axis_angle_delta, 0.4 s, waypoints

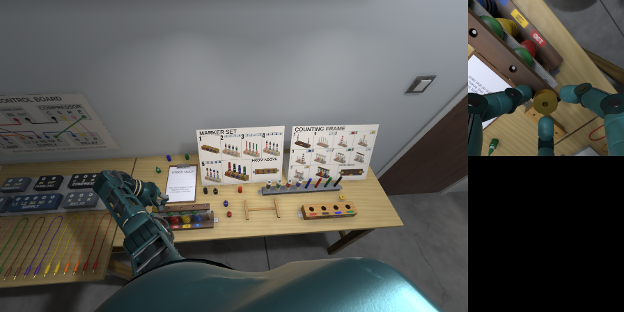R 553 22 955, 0 1 -100, 24 97 1, 36, tips 0 -27 152, 23 13 152, -23 13 152. Base. Head -35 52. Camera 92 -43 1726, 50 -35 -79, -57 -82 0

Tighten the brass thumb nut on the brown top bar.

position: -0.1 -0.1 0.0; rotation: 0.00 0.00 1.00 55.4; gripper: 3.7; thumb: 0.0 0.0 -0.1; index: 0.0 0.0 0.0; middle: 0.0 0.0 0.0
base: 0.0 0.0 0.0
head: 0.1 0.0
